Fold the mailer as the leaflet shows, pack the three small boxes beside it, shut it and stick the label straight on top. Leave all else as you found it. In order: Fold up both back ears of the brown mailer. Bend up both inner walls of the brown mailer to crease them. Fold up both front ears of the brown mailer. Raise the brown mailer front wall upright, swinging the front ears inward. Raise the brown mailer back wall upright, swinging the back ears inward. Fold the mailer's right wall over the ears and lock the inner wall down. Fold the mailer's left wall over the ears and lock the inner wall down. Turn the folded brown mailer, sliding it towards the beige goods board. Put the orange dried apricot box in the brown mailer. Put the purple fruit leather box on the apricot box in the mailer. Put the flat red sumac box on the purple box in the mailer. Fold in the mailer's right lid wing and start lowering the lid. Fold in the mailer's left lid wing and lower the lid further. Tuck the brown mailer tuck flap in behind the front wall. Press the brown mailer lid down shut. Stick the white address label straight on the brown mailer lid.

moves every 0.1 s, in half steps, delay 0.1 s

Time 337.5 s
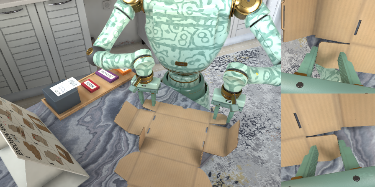C541 R497684444506600498407506536041e441651489 L568685417494600502407493535041e636649443

R515478495499500496500e505488484 L485480507
R499500503498500492500 L501502502504502507500
R480526508496500489500 L519526494505502511500
R474544512496500489500 L524542490504500513500
R481544508495500491500 L519544492501500510500e514532538
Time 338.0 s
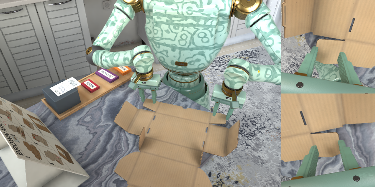C541 R497683444510599497407511536040e440653491 L568684417490599504407489536040e637649444

R499530503496500495500 L502530499502500506500
R511510496 L489512505501500502500
R517490493 L485490507
R517476493 L485476507
R521466493e504478467 L480466508
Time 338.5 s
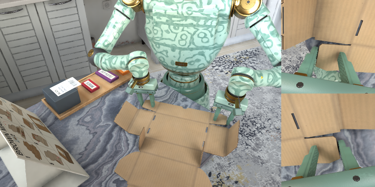C541 R496688444514599494408515536040e441658497 L569689417485599505408484535040e638654449

R529466491 L471466513
R542470487 L460470519
R553476481 L450478522
R557486480 L448486520e461496475
R557494480499500496500 L448494520e458502480
